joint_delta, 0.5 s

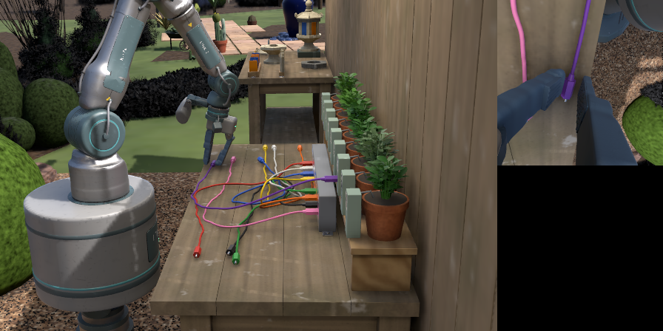R joints -37 20 127 15 42 -53, 308 258 21, -22 5 -97, -95 21 22, 22. Torso joints 106. Base. Camera 425 -1588 610, 0 95 -31, 100 -1 -3

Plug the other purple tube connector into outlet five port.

R500513505503482494478 B500500500
